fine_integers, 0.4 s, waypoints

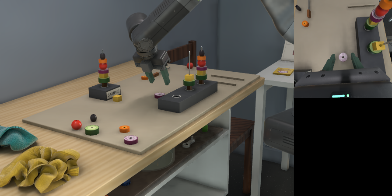R 547 204 75, 16 -47 -87, -94 -34 1, 51. Base. Camera -524 1080 461, 75 -58 -31, -62 -79 -3
54698,20371,7527,22709,-15960,5992,5093,0,0,0

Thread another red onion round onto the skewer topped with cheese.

54784,20335,6879,22741,-15974,6021,5093,-7,17,1
